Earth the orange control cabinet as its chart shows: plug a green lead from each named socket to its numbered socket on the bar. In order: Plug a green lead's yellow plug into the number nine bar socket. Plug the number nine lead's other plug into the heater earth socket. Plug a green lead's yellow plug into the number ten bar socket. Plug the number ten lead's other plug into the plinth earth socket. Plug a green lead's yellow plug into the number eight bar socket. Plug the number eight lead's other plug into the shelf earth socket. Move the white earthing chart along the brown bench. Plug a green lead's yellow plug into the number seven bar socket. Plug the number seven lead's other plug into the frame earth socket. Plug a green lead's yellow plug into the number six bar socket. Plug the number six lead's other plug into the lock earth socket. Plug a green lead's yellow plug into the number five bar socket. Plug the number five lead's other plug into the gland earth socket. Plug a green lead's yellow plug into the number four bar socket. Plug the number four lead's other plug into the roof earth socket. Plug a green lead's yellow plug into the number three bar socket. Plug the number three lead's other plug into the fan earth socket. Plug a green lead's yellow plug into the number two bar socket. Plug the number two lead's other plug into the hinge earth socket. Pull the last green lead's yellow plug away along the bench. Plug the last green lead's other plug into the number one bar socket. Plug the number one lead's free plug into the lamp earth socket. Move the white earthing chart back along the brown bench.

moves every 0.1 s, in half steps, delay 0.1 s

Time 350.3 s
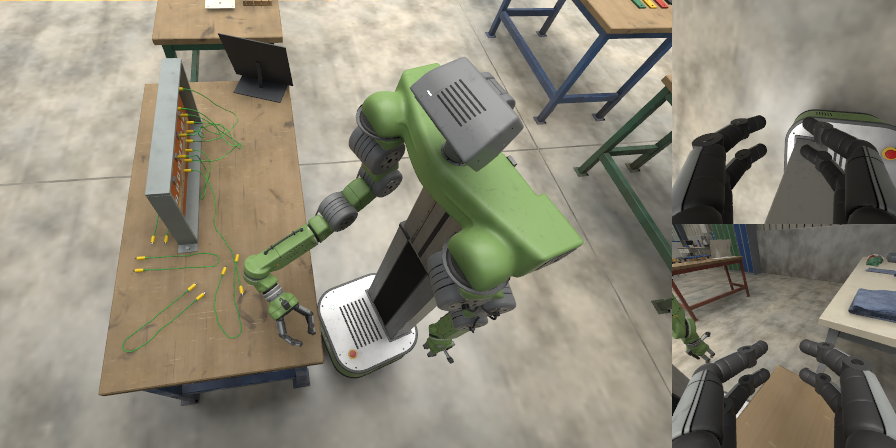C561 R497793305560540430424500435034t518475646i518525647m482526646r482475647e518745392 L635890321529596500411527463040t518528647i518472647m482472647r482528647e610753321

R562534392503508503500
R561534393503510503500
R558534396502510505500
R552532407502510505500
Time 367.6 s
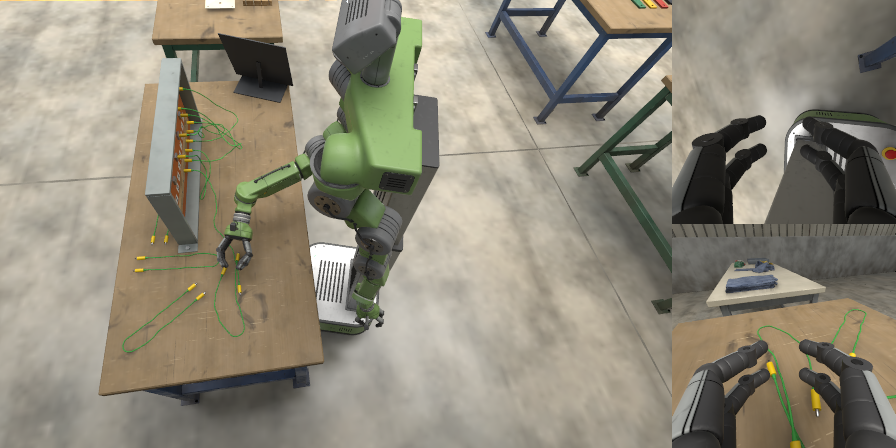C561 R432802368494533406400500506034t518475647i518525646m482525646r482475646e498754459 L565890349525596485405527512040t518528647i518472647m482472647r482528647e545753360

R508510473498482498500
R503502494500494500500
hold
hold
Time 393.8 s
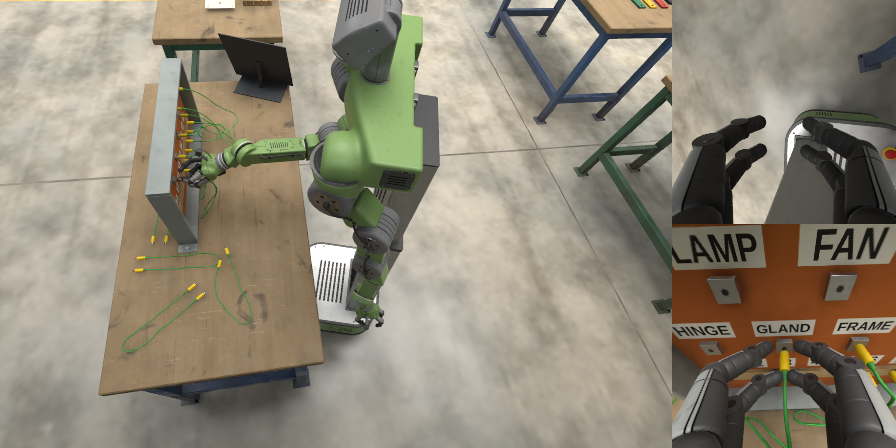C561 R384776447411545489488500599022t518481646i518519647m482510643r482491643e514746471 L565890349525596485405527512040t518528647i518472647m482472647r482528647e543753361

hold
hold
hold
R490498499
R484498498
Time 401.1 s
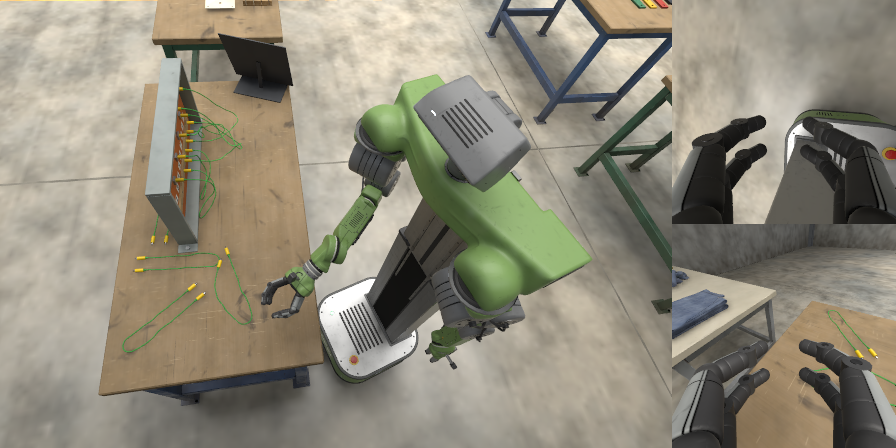C561 R470772328433545441434499575033t518475646i518525647m482525647r482475647e551743433 L637890323529596503414527457040t518528647i518472647m482472647r482528647e613753322

B498447558
B498450556
B498457548
B499469534
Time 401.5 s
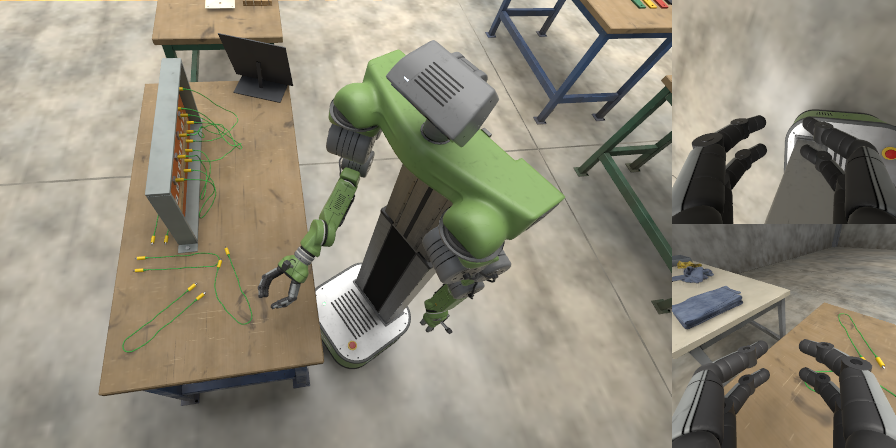C561 R468772334443544430423501564033t518475646i518525647m482525647r482475647e531743448 L634889355529596506422527443040t518528647i518472647m482472647r482528647e611753348

B500485518
hold
hold
hold
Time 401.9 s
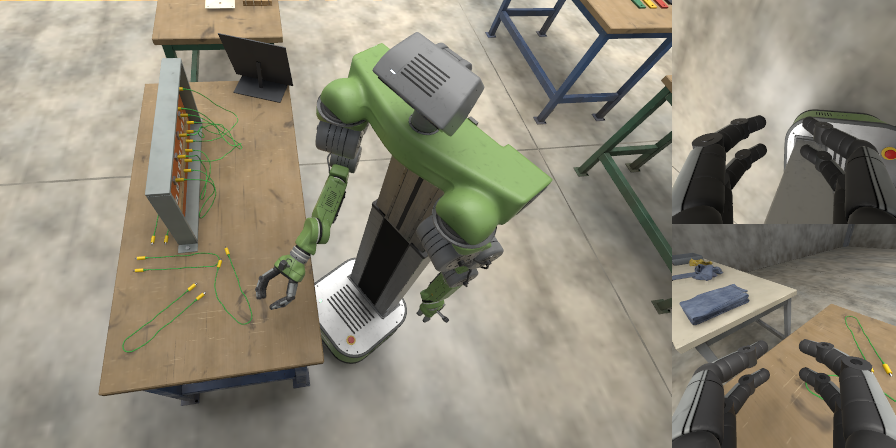C561 R468772332445544429421500561033t518475646i518525647m482525647r482475647e527743449 L633890359528596508424527441040t518528647i518472647m482472647r482528647e610753352

hold
hold
hold
hold
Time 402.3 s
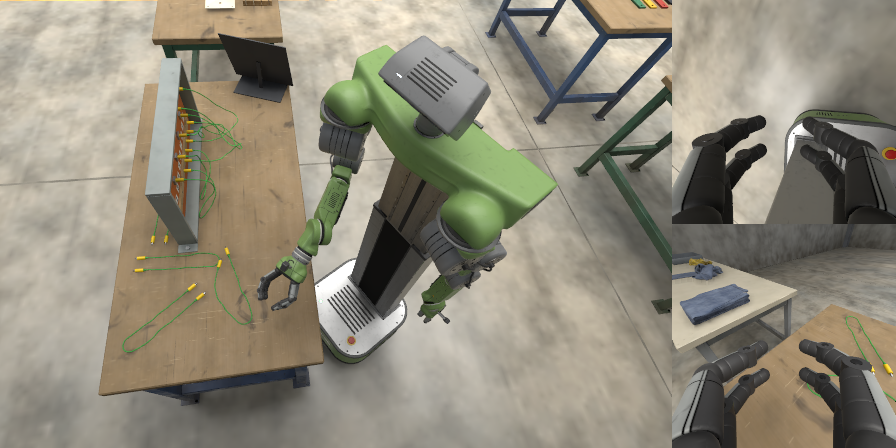C561 R468772333445544429421500561033t518475646i518525647m482525647r482475647e527743450 L633890359528596507424527441040t518528647i518472647m482472647r482528647e610753352

hold
hold
hold
R505494474485496496500e499518492
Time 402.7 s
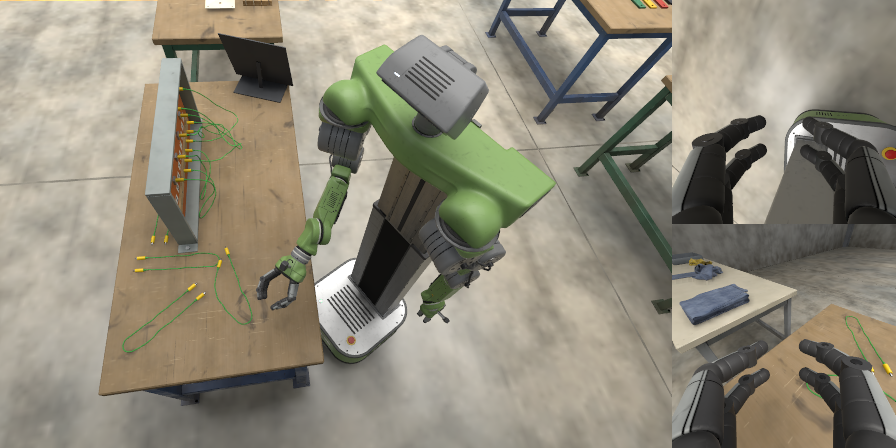C561 R468772332445544429421500561033t518475646i518525647m482525647r482475647e527743450 L633890359528596508424527441040t518528647i518472647m482472647r482528647e610753352

R507486448467492490500
R508476423450486487500
R505462411438484485500
R493454414431484488500
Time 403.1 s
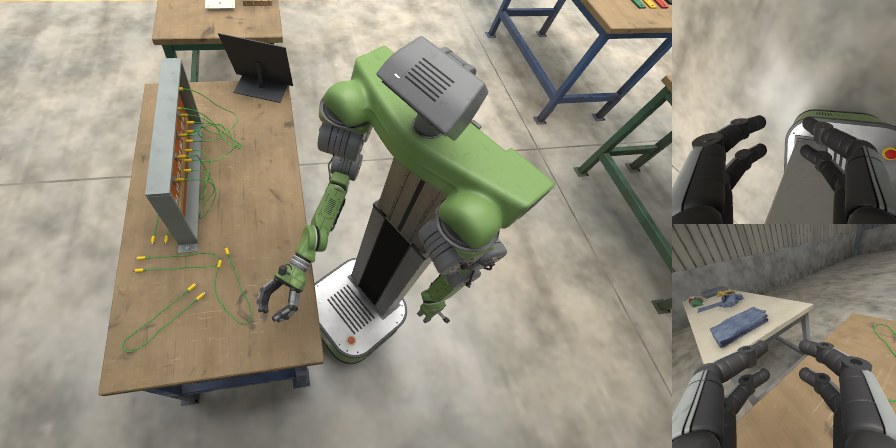C561 R470764315456517412417530547034t518475646i518525647m482525647r482475647e526750443 L633890359528596507424527441040t518528647i518472647m482472647r482528647e611753353

R477450425432488493500
R443466449445504503500
R416490471466518512500
R410522486495528516500
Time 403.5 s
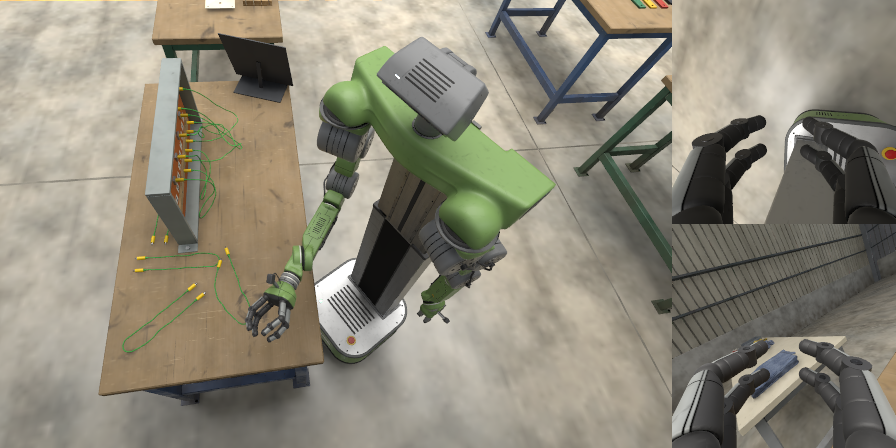C561 R460758306454487412417541537034t518475646i518525647m482525647r482475647e522757429 L633890359528596508424527441040t518528647i518472647m482472647r482528647e611753353

R414548497517532518500
R416560504528532516500
R413558511529534515500
R397546532521544511500
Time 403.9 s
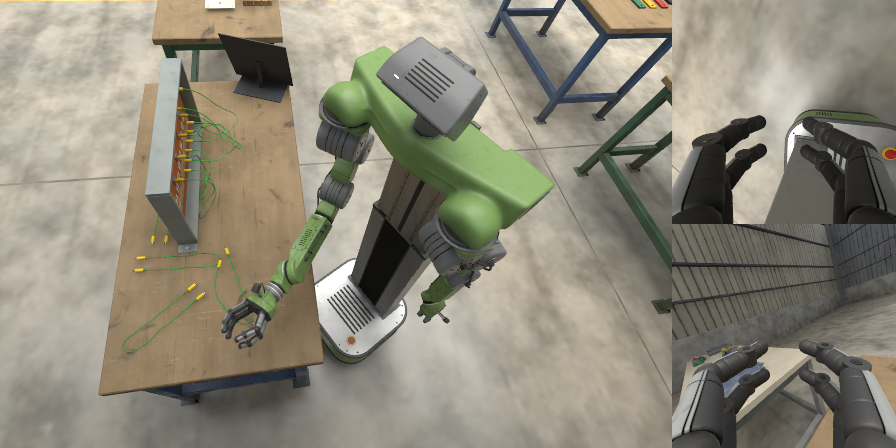C561 R441769306437493423424524560034t518475646i518525647m482525647r482475647e517752419 L633890359528596507424527441040t518528647i518472647m482472647r482528647e611753353

R382536555514556508500
R381530580509566502500
R390530597507570498500
R408534613505572494500
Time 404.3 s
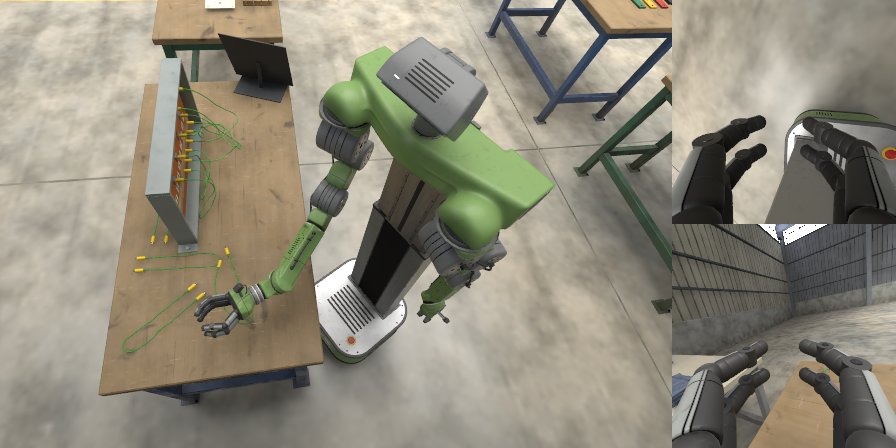C561 R416775322410495457457517588034t518475646i518525647m482525647r482475647e510749409 L633890359528596508424527441040t518528647i518472647m482472647r482528647e611753353

R425538624503574490500
R447542628504574485500
R466546630503574482500
R489548630503572480500
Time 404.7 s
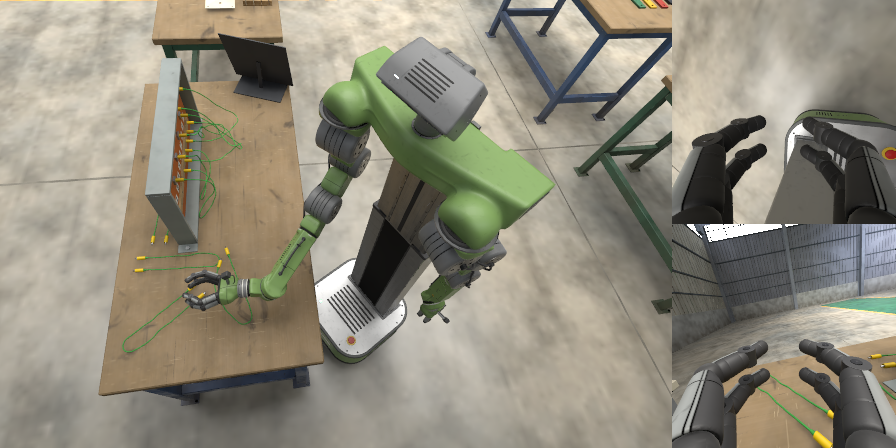C561 R403784351400504508508516598034t518475646i518525647m482525647r482475647e505748402 L633890359528596508424527441040t518528647i518472647m482472647r482528647e611753353

R508550624503572477500
R525550618501572476500
R542550610499570474500
R557546594499566474500
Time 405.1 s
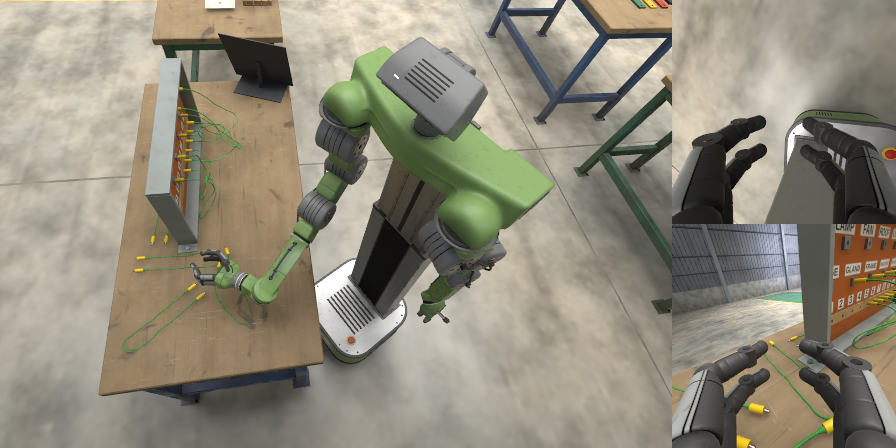C561 R409795377418519554557510582034t518475646i518525647m482525647r482475647e500747397 L633890359528596508424527441040t518528647i518472647m482472647r482528647e611753353

R563540579498560476500
R556530555497548480500
R542522534498534486500
R522510517499518492500
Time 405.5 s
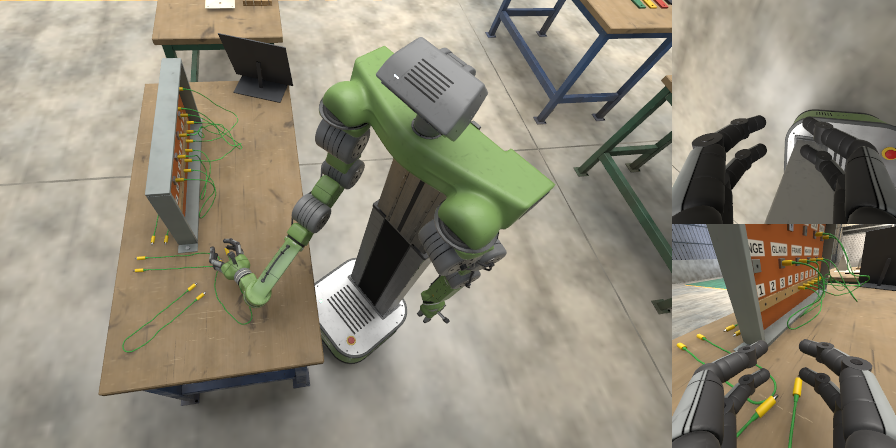C561 R421803390445530578582501558034t518475646i518525647m482525647r482475647e497745393 L633890359528596508424527441040t518528647i518472647m482472647r482528647e611753353

hold
R502500504
R500500503500502500500
hold
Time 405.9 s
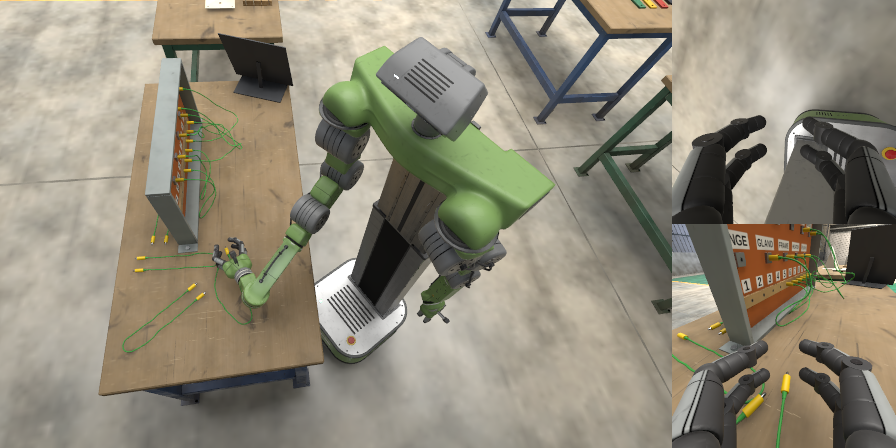C561 R422803391448531579583500555034t518475646i518525647m482525647r482475647e496745393 L633890359528596508424527441040t518528647i518472647m482472647r482528647e611753353

hold
R500500500
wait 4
R500508503500496500500t500505500i500495500m500494500r500506500
R501518506500494500500
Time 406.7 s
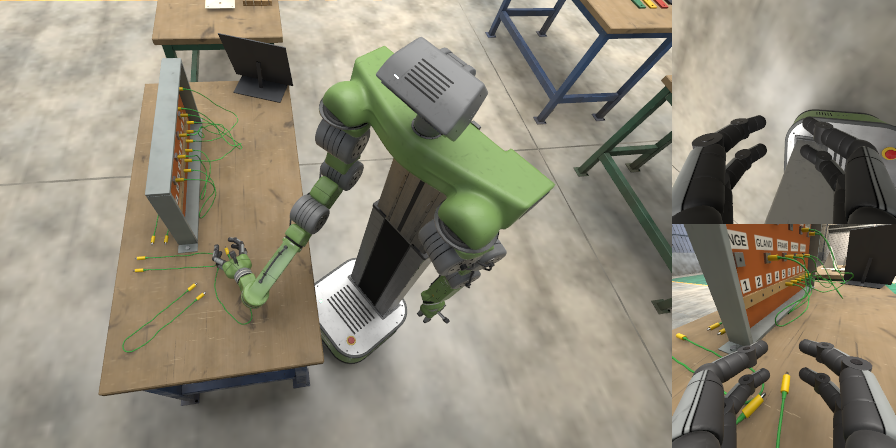C561 R422803391448531579583500555033t518475646i518525647m482525647r482475647e496745393 L633890359528596508424527441040t518528647i518472647m482472647r482528647e611753353

R502528507499492502500t500505500i500495500
R504530505499492502500t500507498i500489497m500489497r500511497
R504532505500492500500t500501500i500499500m500499500r500501500
R502530504500494500500m500501500
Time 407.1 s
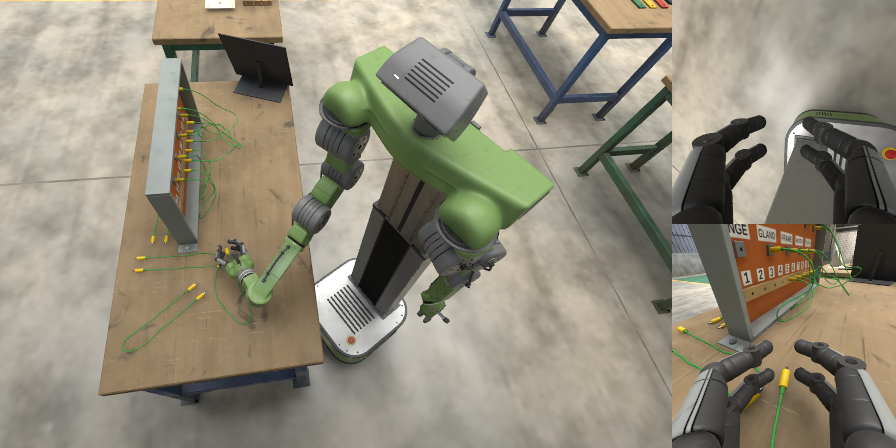C561 R422809392443531576580500559016t518483645i518516646m482516646r482484646e498748394 L633890359528596508424527441040t518528647i518472647m482472647r482528647e611753353

R500528503r500496501
R500522500498498499500
R500516500
R500512500
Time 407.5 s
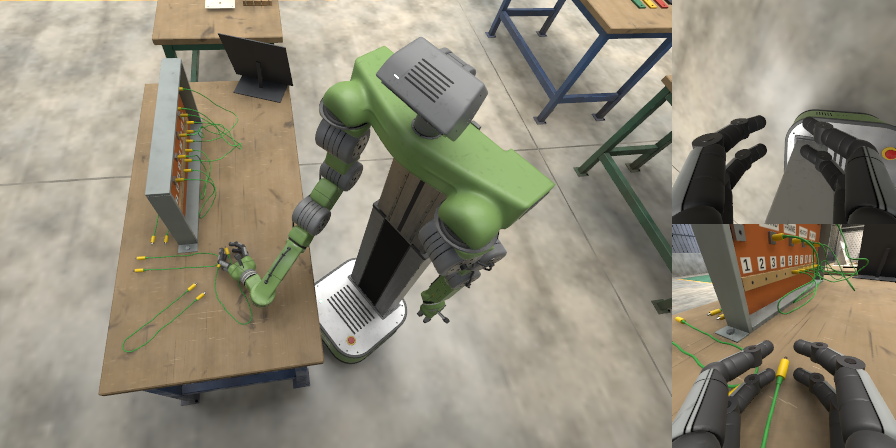C561 R422815392442531575579500561021t518481646i518519647m482519647r482481647e497750394 L633890359528596508424527441040t518528647i518472647m482472647r482528647e611753353

R497506500
R496502499
R497500498
hold
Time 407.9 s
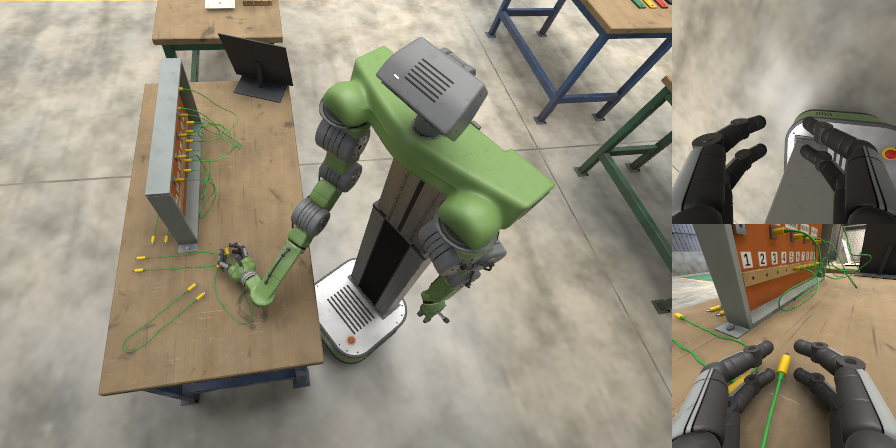C561 R422816392442531575579500561022t518481646i518519647m482519647r482481647e497750393 L633890359528596508424527441040t518528647i518472647m482472647r482528647e611753353

hold
hold
Rm500485495r500515495
Rm500483493r500517493
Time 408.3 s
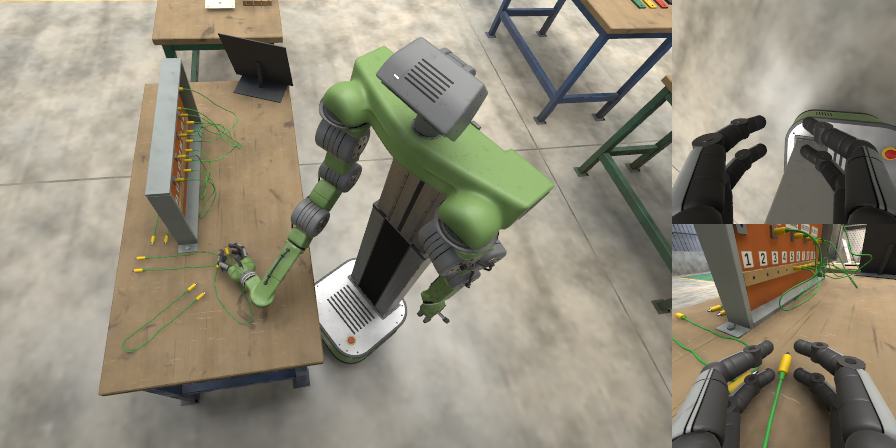C561 R422816392442531575579500561022t518481646i518519647m482518646r482482647e497750393 L633890359528596508424527441040t518528647i518472647m482472647r482528647e611753353

Rm500484493r500516493
Rm500484492r500516492
hold
hold
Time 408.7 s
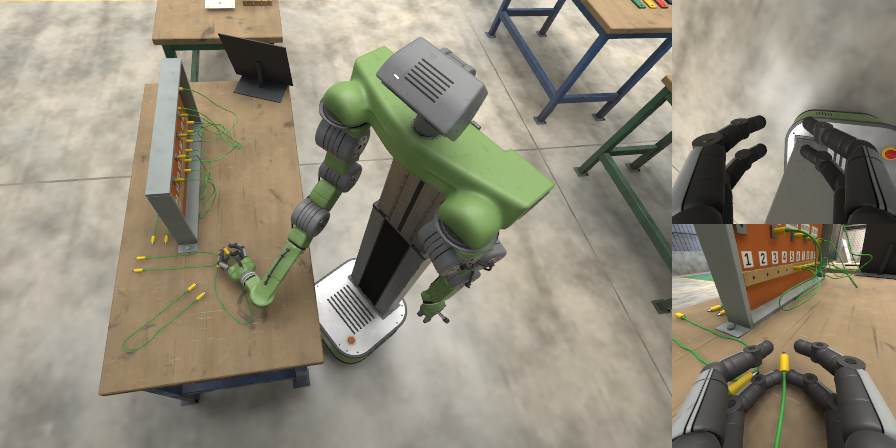C561 R422816392442531575579500561022t518481646i518519647m482509643r482491643e497750393 L633890359528596508424527441040t518528647i518472647m482472647r482528647e611753353

Rm500485492
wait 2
R499492502
R499480502
R500464500
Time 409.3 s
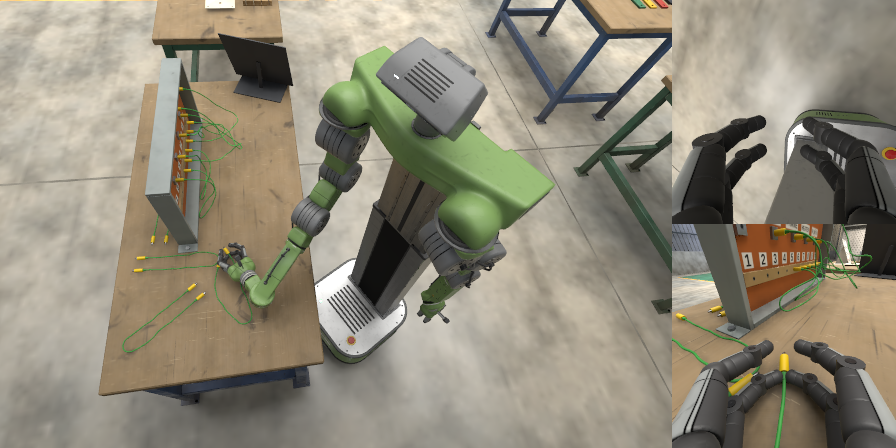C561 R422814392442531575579500561022t518481646i518519647m482509643r482491643e497749394 L633890359528596508424527441040t518528647i518472647m482472647r482528647e611753353

R502454501
R502456501
R500466503
R499482502
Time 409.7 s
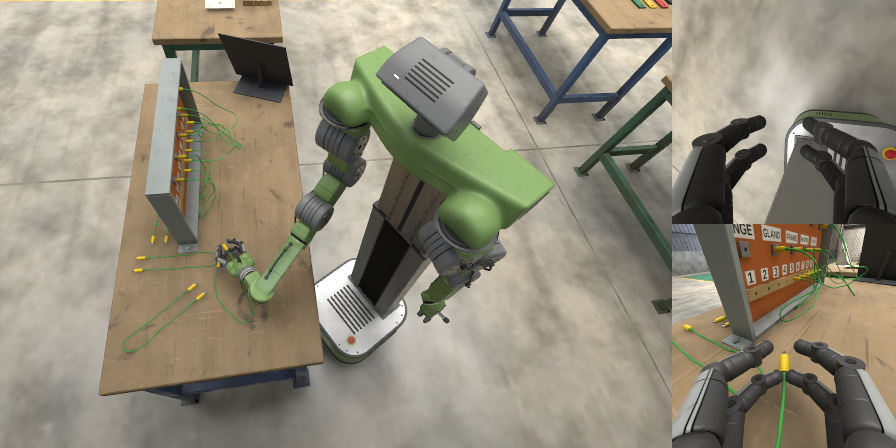C561 R422805392441532575579500562022t518481646i518519647m482509643r482491643e500747397 L633890359528596508424527441040t518528647i518472647m482472647r482528647e611753353

hold
R498498499502500501500
hold
hold
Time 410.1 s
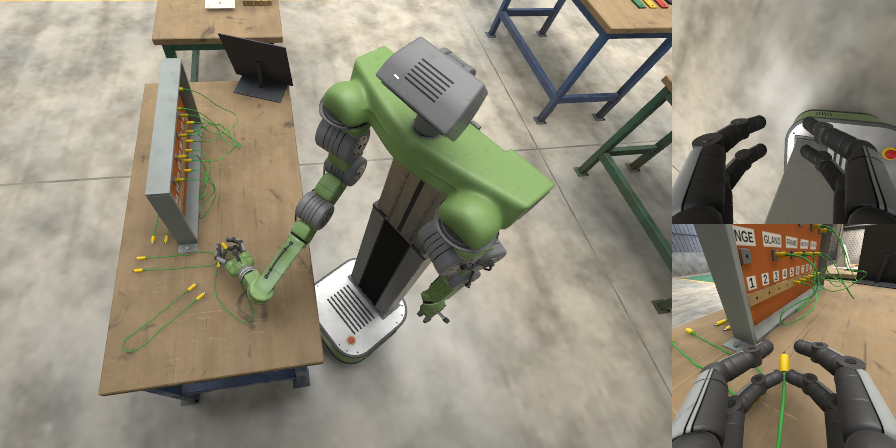C561 R422804392441531575579500562022t518481646i518519647m482509643r482491643e500746397 L633890359528596508424527441040t518528647i518472647m482472647r482528647e611753353

R504500498500488500500
R509498492498472499500
R511494483497458498500
R509492475496448495500
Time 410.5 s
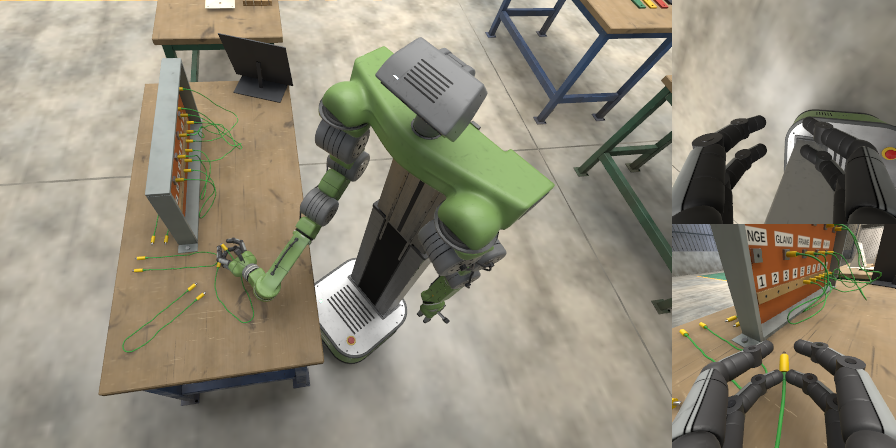C561 R423804389429532563567500575022t518481646i518519647m482509643r482491643e507747405 L633890359528596508424527441040t518528647i518472647m482472647r482528647e611753353

R510492470496444495500
R508490466498444496500
R508492466500446500500
R509494469502450504500
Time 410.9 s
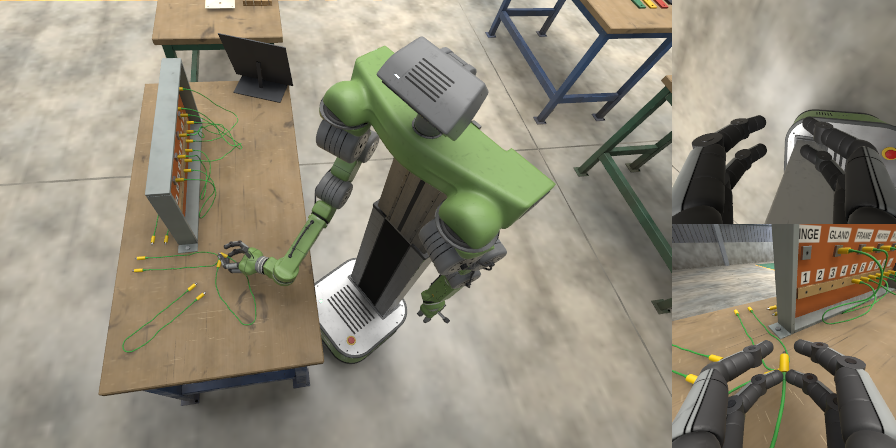C561 R424802381412535530532500595022t518481646i518519647m482509643r482491643e517745420 L633890359528596507424527441040t518528647i518472647m482472647r482528647e611753353

R507498478501462508500
R505500486501474508500
R502502494501486506500
hold
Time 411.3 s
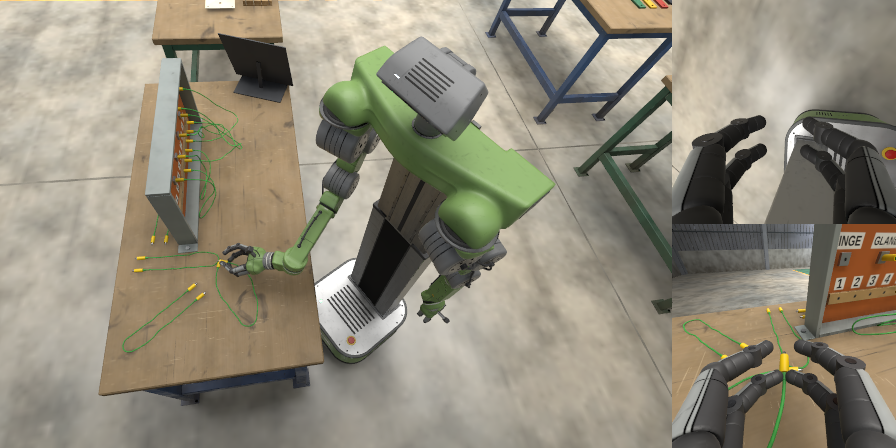C561 R426801378406531512513500599022t518481646i518519647m482509643r482491643e521745426 L633890359528596507424527441040t518528647i518472647m482472647r482528647e611753353

hold
hold
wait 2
B497497501
B492491503
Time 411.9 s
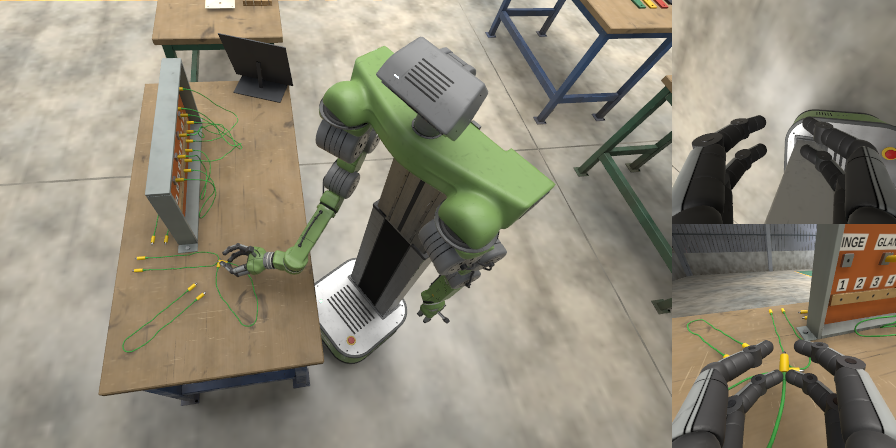C561 R425802378405531512512500599022t518481646i518519647m482509643r482491643e522745427 L633890359528596508424527441040t518528647i518472647m482472647r482528647e611753353

B486484506
B481478509
B475472511
B470467513
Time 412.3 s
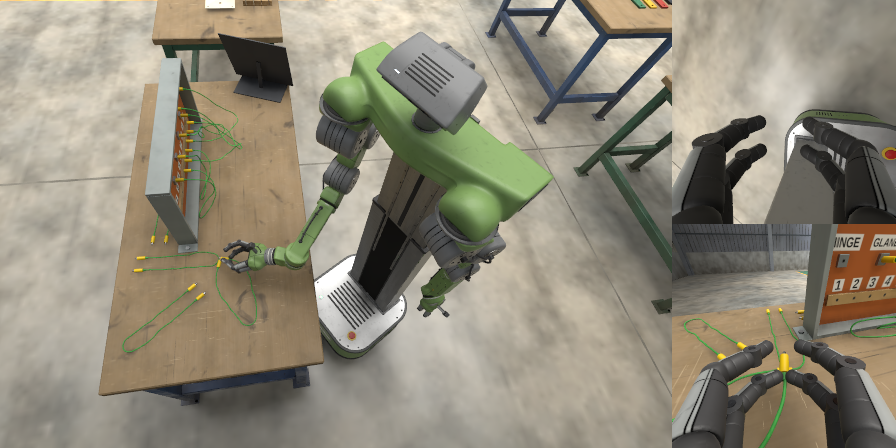C561 R426802384405531510510500599022t518481646i518519647m482509643r482491643e522745437 L634890370528596508425528440040t518528647i518472647m482472647r482528647e613753366

B466462515
B462458517
B459454519
B457451520
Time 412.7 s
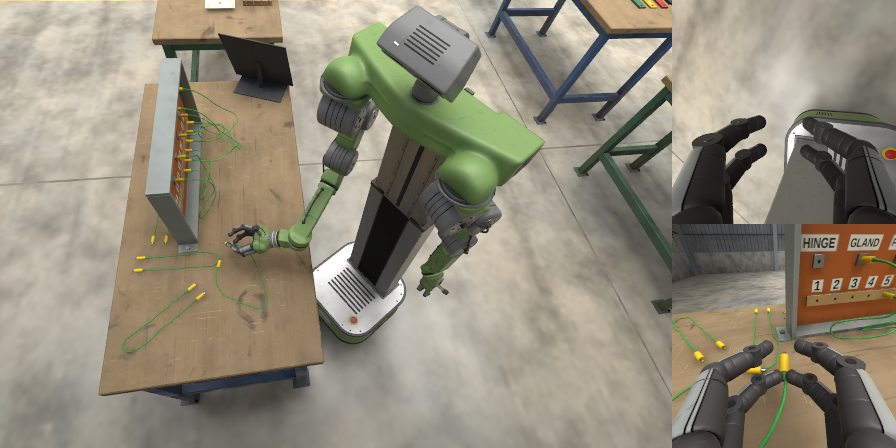C561 R429802400405531505506500600022t518481646i518519647m482509643r482491643e521745459 L637890396528596510428527436040t518528647i518472647m482472647r482528647e615753392

B455448521
B453447521
B452446521
B453446521
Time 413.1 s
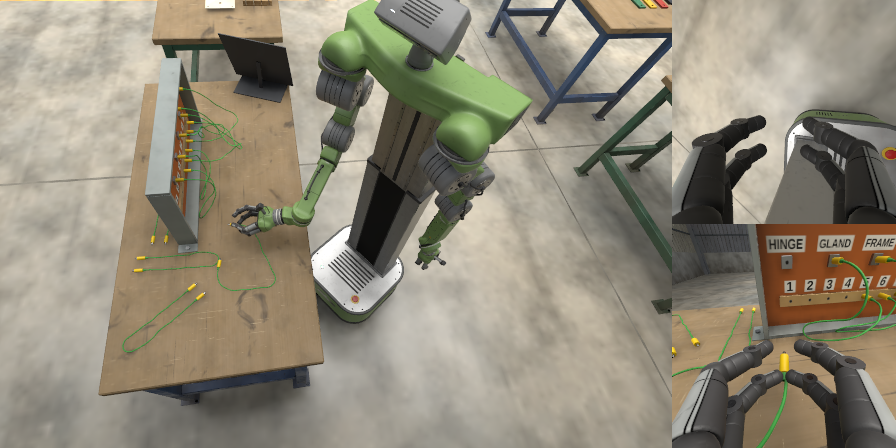C561 R430802422405531499499500600022t518481646i518519647m482509643r482491643e519745486 L638890430527596511432527432040t518528647i518472647m482472647r482528647e617753425

B454446521
B455448521
B456451520
B459454518
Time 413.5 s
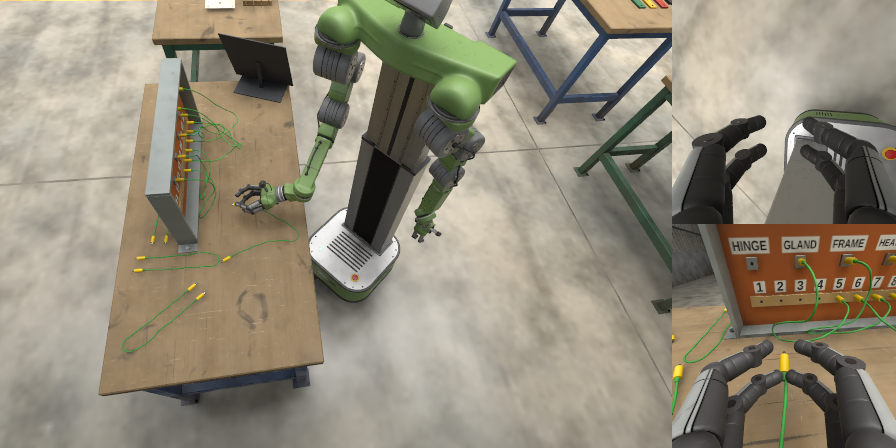C561 R430802446405531493492500600022t518481646i518519647m482509643r482491643e514745513 L637890469526596513437527427040t518528647i518472647m482472647r482528647e616753458

B463458516
B467463515
B471468513
B476474511
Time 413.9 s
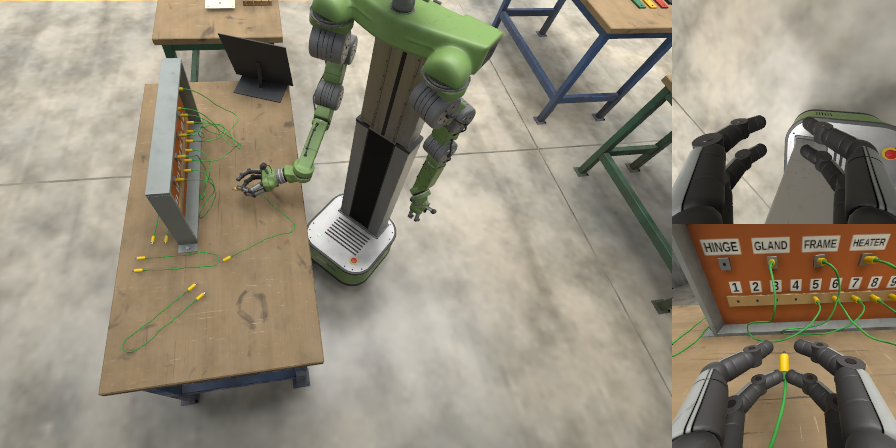C561 R429801461405531489488500599022t518481646i518519647m482509643r482491643e510745532 L635890491526596514440527425040t518528647i518472647m482472647r482528647e615753482

B482480508
B487485506
B493492503
hold
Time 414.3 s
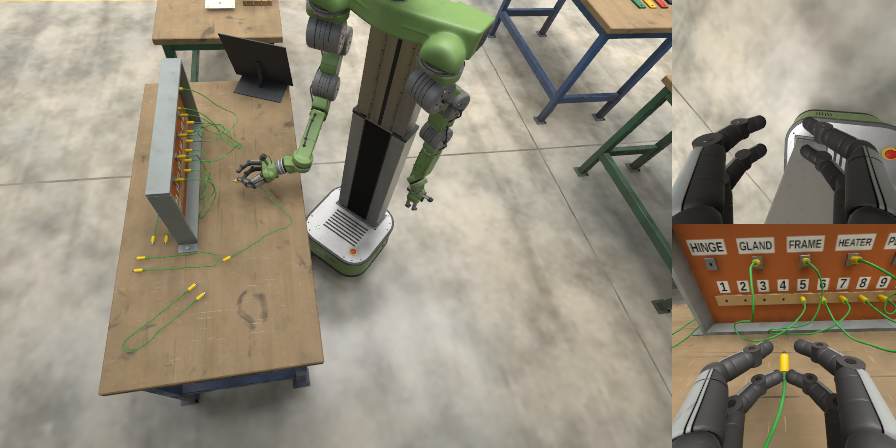C561 R428801468406531487486500599022t518481646i518519647m482509643r482491643e508745540 L633890504526596514442527423040t518528647i518472647m482472647r482528647e614753492

hold
hold
hold
hold
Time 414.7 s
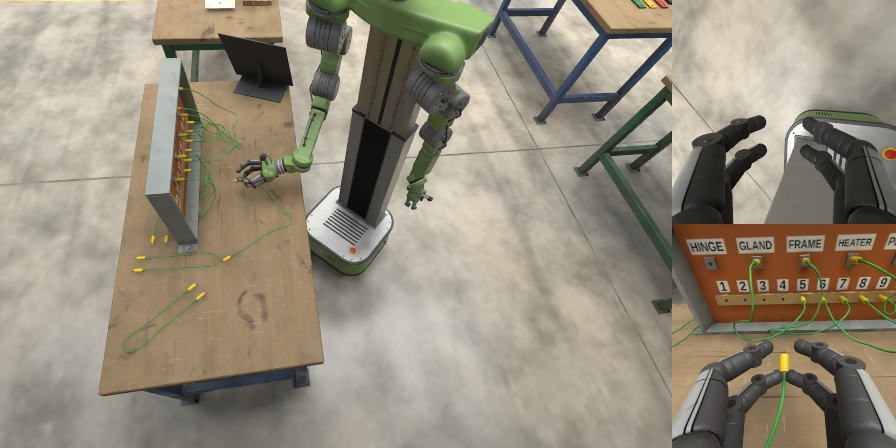C561 R428802468406531487486500599022t518481646i518519647m482509643r482491643e508745540 L633890503525596515442527423040t518528647i518472647m482472647r482528647e614753492

hold
R502482499500500503500
R498468494499500506500
R463472491500500503500
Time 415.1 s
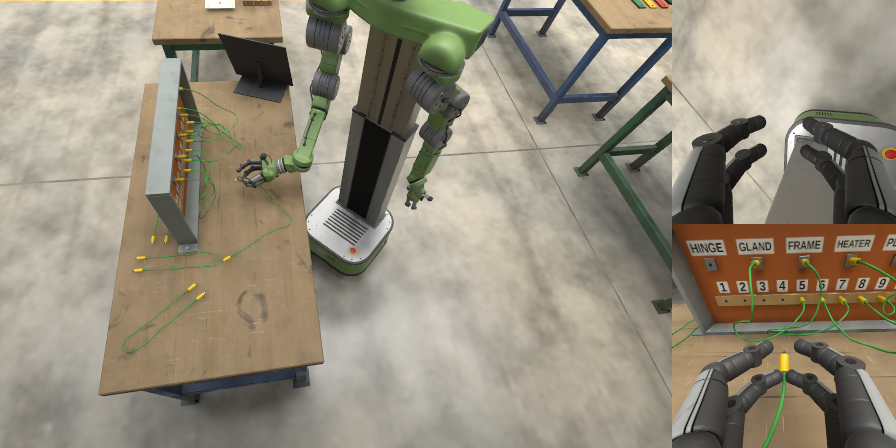C561 R428799468405529487486500599022t518481646i518519647m482509643r482491643e508744540 L633890504526596514442527423040t518528647i518472647m482472647r482528647e614753492

R421484493500500497500
R400492491
R396496489
R400500488
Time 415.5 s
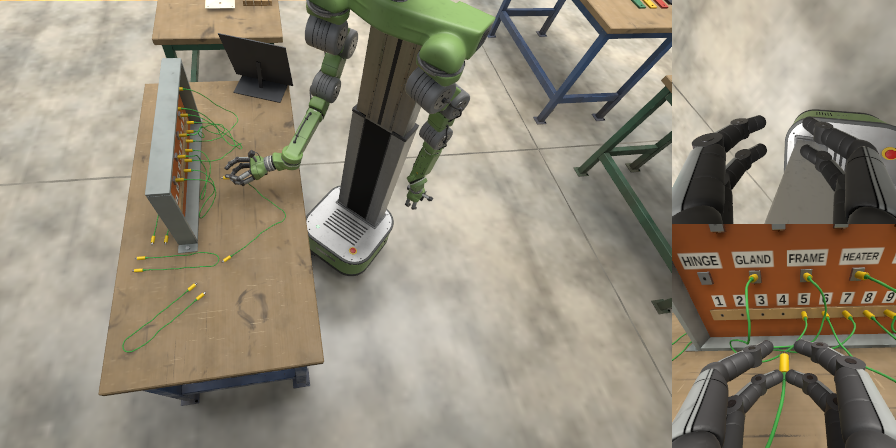C561 R410796466405530487486500599022t518481646i518519647m482509643r482491643e507746533 L633890504525596515442527423040t518528647i518472647m482472647r482528647e614753492

R407500488
R430500491
R450498493
R475500497
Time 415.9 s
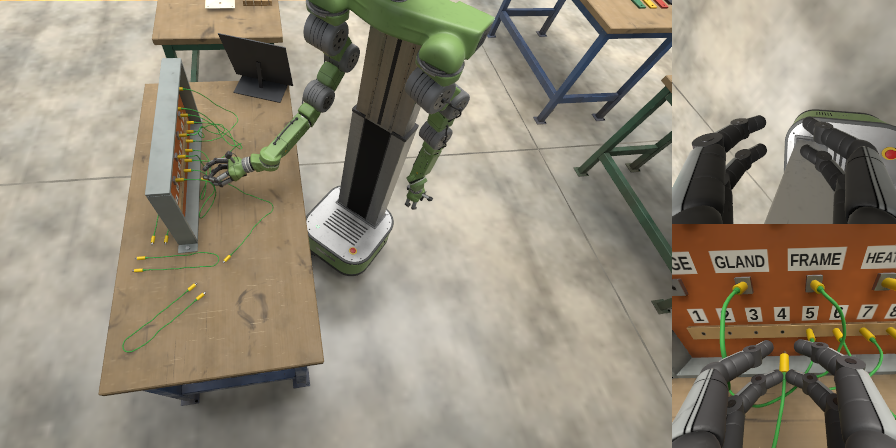C561 R395796464405530487486500599022t518481646i518519647m482509643r482491643e500747525 L633890504526596515442527423040t518528647i518472647m482472647r482528647e614753492

hold
hold
hold
hold
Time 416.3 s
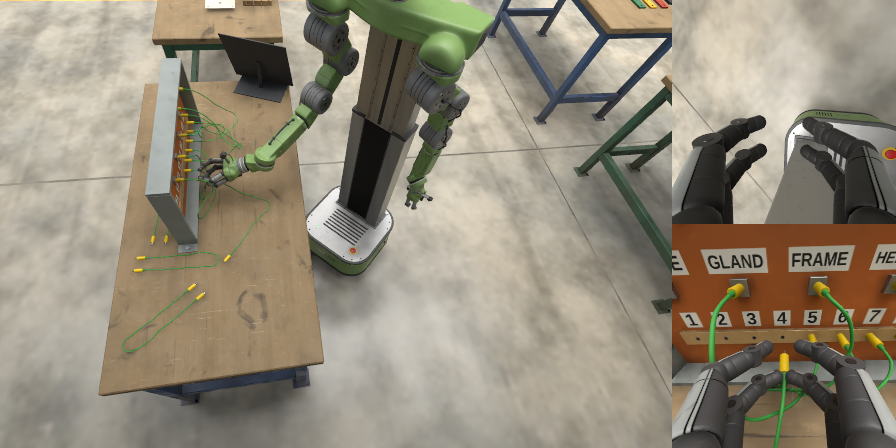C561 R393796463406530487486500599022t518481646i518519647m482509643r482491643e500747524 L633890504526596515442527423040t518528647i518472647m482472647r482528647e614753492

hold
hold
R499502498
hold
R500500500
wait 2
R485500497500498493500
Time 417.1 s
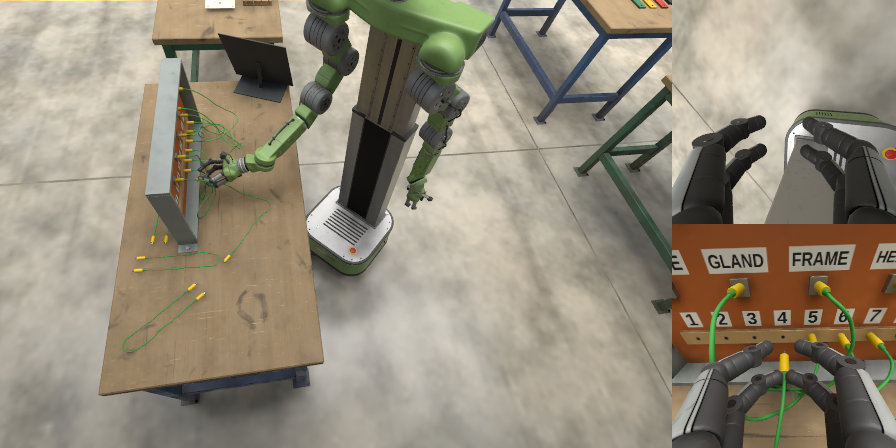C561 R393796463406530487486500599022t518481646i518519647m482509643r482491643e499747524 L633890504526596515442527423040t518528647i518472647m482472647r482528647e614753492

R468502492501498489500
R461500492501498492500
R462502494
R469500496
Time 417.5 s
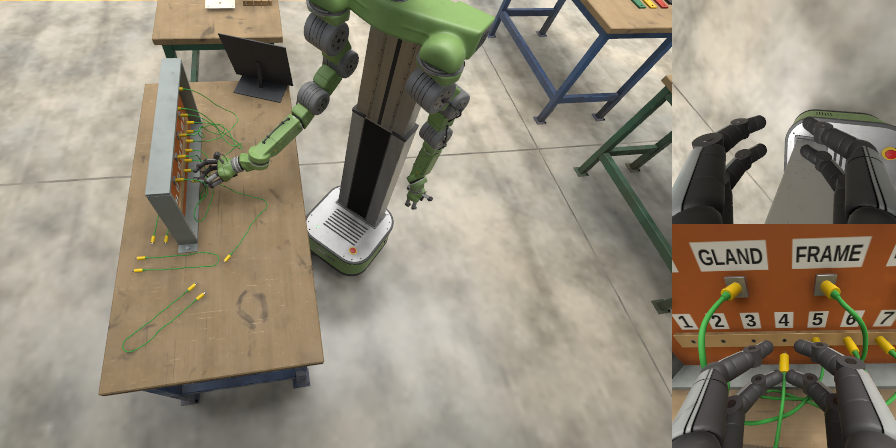C561 R387796462407535486485500599022t518481646i518519647m482509643r482491643e495745520 L633890504526596515442527423040t518528647i518472647m482472647r482528647e614753492

R478500497
R483500498
R486498498
hold
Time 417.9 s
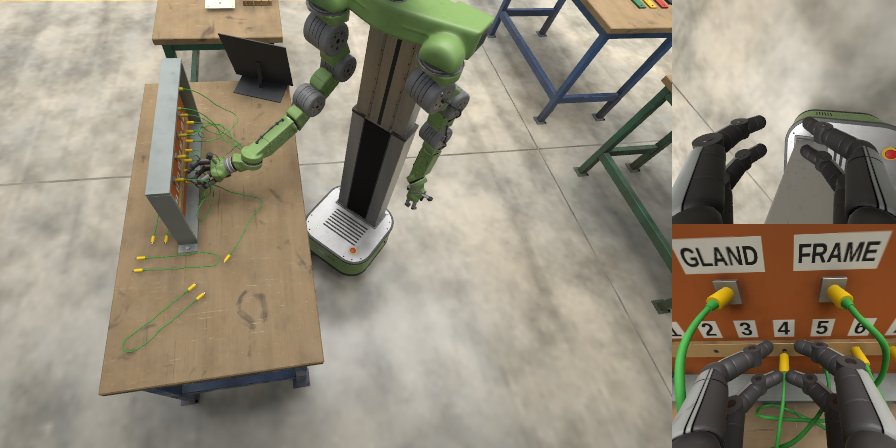C561 R382797461408535486485500599022t518481646i518519647m482509643r482491643e492745518 L633890504526596515442527423040t518528647i518472647m482472647r482528647e614753492

hold
hold
R489500499
R483498498
